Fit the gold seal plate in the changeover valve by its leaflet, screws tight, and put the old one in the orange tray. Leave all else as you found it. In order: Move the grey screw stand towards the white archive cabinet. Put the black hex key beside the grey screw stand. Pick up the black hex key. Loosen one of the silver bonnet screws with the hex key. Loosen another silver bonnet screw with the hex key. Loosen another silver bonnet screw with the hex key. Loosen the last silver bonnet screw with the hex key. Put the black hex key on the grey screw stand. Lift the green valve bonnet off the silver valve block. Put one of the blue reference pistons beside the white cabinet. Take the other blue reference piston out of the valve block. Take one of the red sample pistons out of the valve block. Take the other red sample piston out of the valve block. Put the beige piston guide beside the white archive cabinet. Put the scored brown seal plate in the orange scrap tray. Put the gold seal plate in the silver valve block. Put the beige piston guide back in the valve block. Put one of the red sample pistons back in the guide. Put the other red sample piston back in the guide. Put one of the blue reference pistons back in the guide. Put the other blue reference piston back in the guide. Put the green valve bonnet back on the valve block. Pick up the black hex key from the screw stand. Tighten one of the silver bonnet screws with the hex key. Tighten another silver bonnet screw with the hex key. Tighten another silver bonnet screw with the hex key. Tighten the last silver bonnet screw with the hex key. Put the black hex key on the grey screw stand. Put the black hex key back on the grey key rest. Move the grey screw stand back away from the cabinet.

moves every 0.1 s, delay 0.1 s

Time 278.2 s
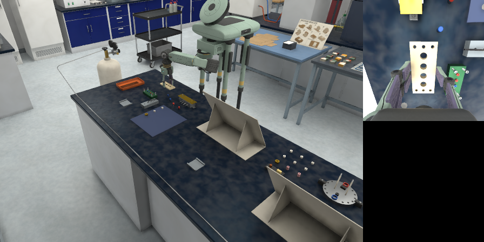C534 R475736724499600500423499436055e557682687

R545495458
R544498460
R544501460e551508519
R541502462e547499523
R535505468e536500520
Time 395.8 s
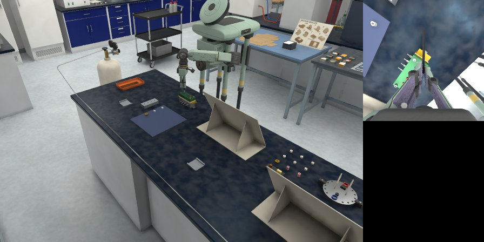C534 R504728704500600500524500597004e595676703

R500505501
R500504500
hold
R500502500500500500500
hold
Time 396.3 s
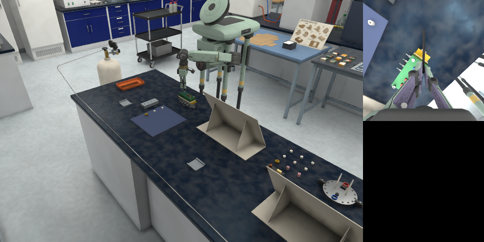C534 R505729704500600500524500597004e595676703

R500502500500502500500
R500499501500513500500
R500498502500528500500e498516491
R501498502500543500500
R502499502500554500500
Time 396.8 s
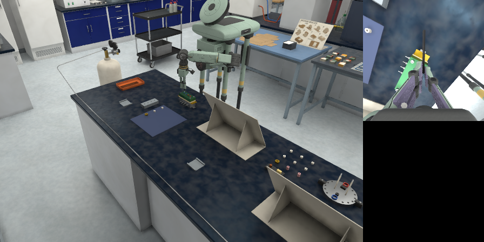C534 R505730704500600500543500590004e594679701

R503500502500559501500e501516495
R503500502500560500500e503502501
R503500501500562500500e502504500
R503500500500560500500e502504500
R503500499500560500500e504500502
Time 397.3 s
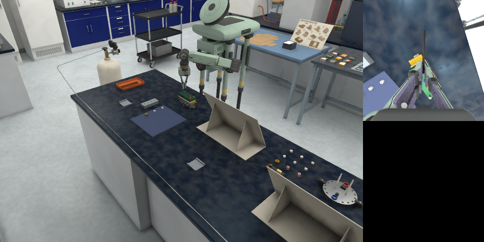C534 R506729705500600500600500506004e594687698

R503500499500561500500e504500502
R503500498500561500500e503502501
R502500497500561500500e503499502
R502501497500560500500e503499502
R501501497499562500500e501502500
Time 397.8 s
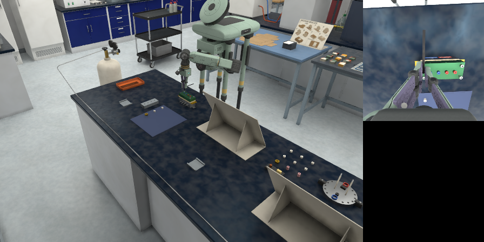C534 R508730705500600500552500414004e596687699

R500501496500561500500e500500500
R499501496500561500500e501497501
R498501497500561500500e501499500
R498501497500561500500e499500499
R497501497500562500500e499497500
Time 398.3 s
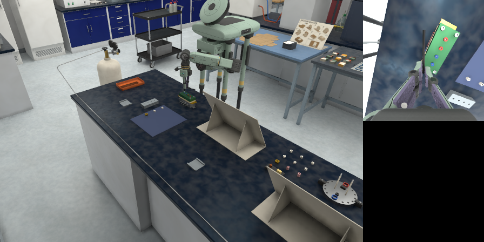C534 R508730703500600500446500416004e596687699

R497501498500561501500e498498500
R496501499500560501500e497501498
R496501500500560500500e497500498
R496501501499560500500e496501497
R496501502499561501500e498500499
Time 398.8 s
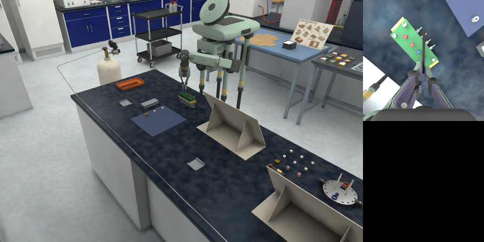C534 R506730702500600500401500512004e595686699

R497501502500562501500e499501499
R497501502501558500500e498501498
R498501502500545500500
R499500502500531500500
R499498501
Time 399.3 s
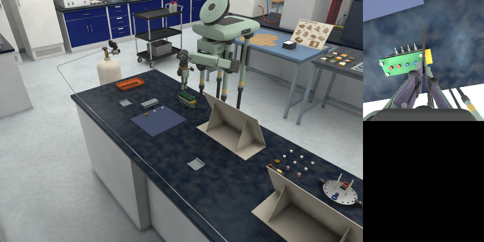C534 R505730703500600500459500591004e593687697

R500495500500498500500
R501495499500474501500
R502497498500453500500e508474514
R502500497500444500500e507476513
R503500498500443500500
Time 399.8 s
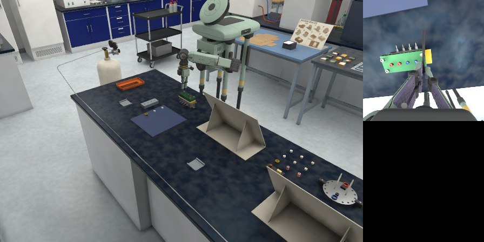C534 R505729703500600500439500579004e594683699

R503500499500441501500e507484512
R504500499500441500500e505489509
R503500500500443500500e503501502
R503500501500442500500e504504500
R503500502500442500500e503500502
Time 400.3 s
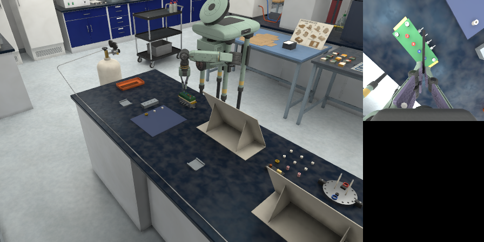C534 R507729702500600500403500475004e597677704

R503500502500442500500e503500502
R502500503500441500500e503499502
R502500503500441500500e502500501
R501500503500442500500e501499501
R500500503500440500500e500502499
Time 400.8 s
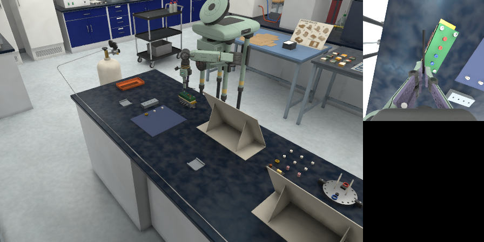C534 R508729703500600500464500407004e598677705

R499499503500442500500e499502498
R499500503500441500500e499498500
R498500503500441500500e498499499
R497500502500443500500e498501498
R497500502500441500500e498497500
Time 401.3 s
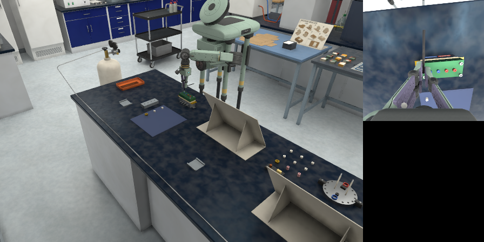C534 R508729705500600500565500424004e597676704

R497500501500441500500e498498499
R497500500500442500500e497503496
R496500499500441500500e497504495
R497500499500442500500e497498499
R497500499500444500500e498500498
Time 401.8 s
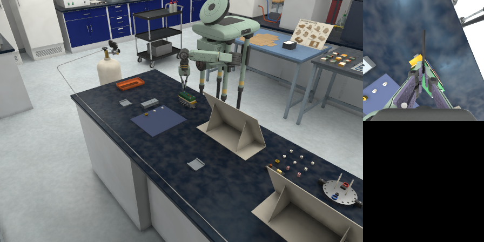C534 R506729705500600500598500521004e596677703

R498500499500455500500
R498500498500469500500e500492504
R500503499500484500500
R500506500
hold
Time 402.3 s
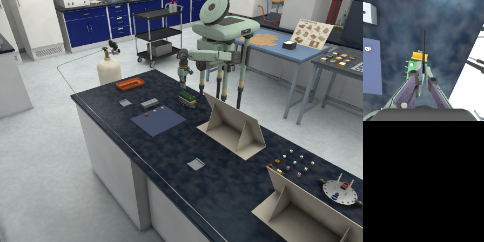C534 R505729705500600500562500579004e595674704

hold
hold
R501500500500514500500
R501500501500529500500
R502500501500544500500
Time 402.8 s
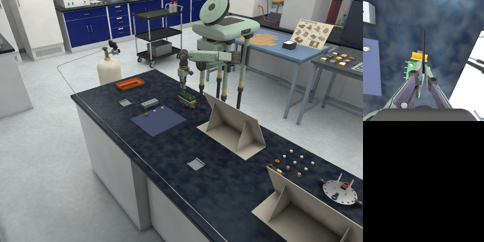C534 R505730705500600500567500574004e595675703

R503500501500554500500e498532485
R503500501500559501500e499527489
R504500500500561500500e501515495
R504500499500562500500e503503501
R503501499500562500500e504498503
